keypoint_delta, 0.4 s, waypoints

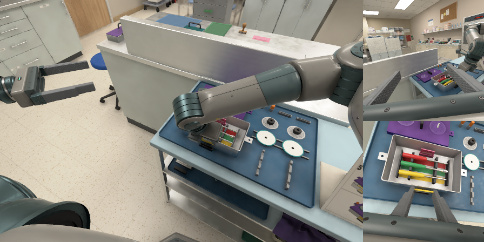R 95 516 364, 30 89 34, 87 -11 -48, 49. L -283 293 436, 89 7 46, 46 -4 -89, 128. Base. Camera 599, 0 76 65, 100 0 0

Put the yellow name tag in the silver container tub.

R499523500504499499496500503 L500500500500500500500500500 B500500500
